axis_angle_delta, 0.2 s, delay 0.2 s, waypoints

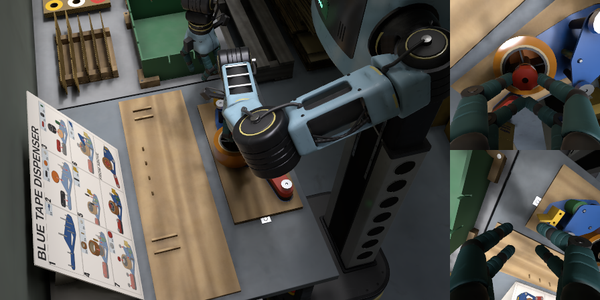R 334 -241 131, 0 0 -100, -50 87 0, 32, tips 19 -24 131, 19 24 131, -19 23 131, -19 -23 131. L 290 -32 98, -7 5 -100, -58 -81 0, 26, tips 19 21 130, 19 -21 131, -19 -4 125, -19 5 126. Base. Camera 524 728 1063, -15 -59 -79, -97 26 -1

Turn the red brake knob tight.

right position: 0.1 0.0 0.0; rotation: 0.25 0.15 -0.96 0.4; gripper: 3.1; thumb: 0.0 0.0 0.0; index: 0.0 0.0 0.0; middle: 0.0 0.0 0.0; ring: 0.0 0.0 0.0
left position: 1.0 0.8 -0.2; rotation: 0.00 0.00 -1.00 42.6; gripper: 1.1; thumb: 0.0 -3.8 -2.3; index: 0.0 5.3 -4.3; middle: 0.0 3.4 -3.1; ring: 0.0 -3.4 -3.1
base: 0.0 -0.1 0.0
